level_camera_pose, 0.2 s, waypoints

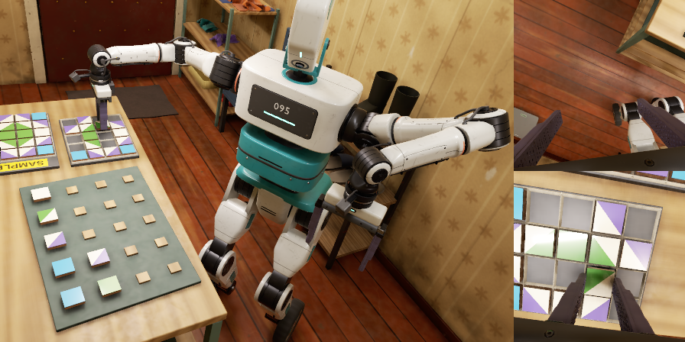R -408 933 1393, 0 100 0, -45 0 90, 45. L 325 756 728, 0 100 0, -87 0 49, 128. Base. Camera 971, 11 60 79, 98 -17 0
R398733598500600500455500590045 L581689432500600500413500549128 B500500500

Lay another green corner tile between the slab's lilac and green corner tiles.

R398735598500600500455500590054
